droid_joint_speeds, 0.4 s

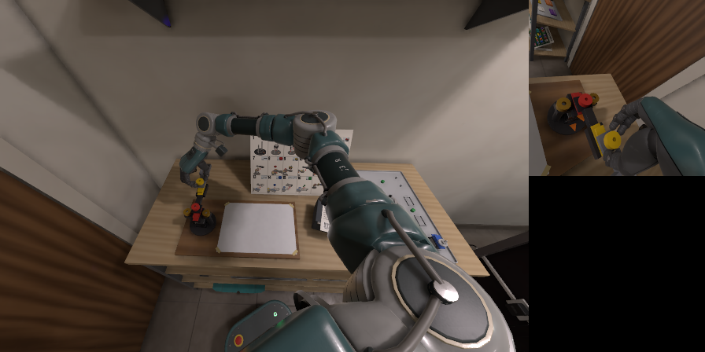R joints 82 29 -94 67 121 -62 -68, 600 -27 176, 0 0 -100, -9 100 0, 29, tips 15 25 124, 24 69 125, 6 69 125, -10 40 66, -21 39 59. Torso joints 777. Base. Head -29 50. Camera 122 -40 694, 56 -31 -77, -49 -87 0

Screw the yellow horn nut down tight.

[0.00, 0.02, 0.00, 0.02, 0.00, 0.01, 0.01, 0.70, 0.000, 0.000, 0.000, 0.000, 0.000, 0.000, 0.000, 0.000, 0.000, 0.000, 0.000, 0.000, 0.000, 0.000, 0.000, 0.000, 0.000, 0.000, 0.000, 0.00, 0.00]
